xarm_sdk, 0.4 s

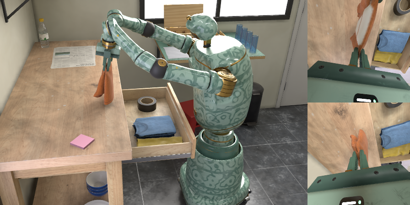R 627 -81 1100, 18 7 -98, -98 13 -17, 8. L 647 45 1101, 16 -10 -98, -98 13 -17, 7. Base. Camera 642 1527 1737, -14 -86 -49, -99 15 1
right.set_servo_cartesian([626.7, -80.6, 1100.3, -170.3, 5.4, -96.4])
right.set_gripper_position(64)
left.set_servo_cartesian([647.0, 44.8, 1100.6, -170.1, -4.6, -98.1])
left.set_gripper_position(52)
base.move(0.0, 0.0, 0.0)

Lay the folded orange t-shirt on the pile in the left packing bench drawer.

right.set_servo_cartesian([616.0, -71.2, 1119.3, -170.2, 5.1, -95.0])
right.set_gripper_position(50)
left.set_servo_cartesian([634.0, 55.2, 1119.4, -170.1, -4.6, -96.8])
left.set_gripper_position(45)
base.move(0.2, 0.0, 0.0)
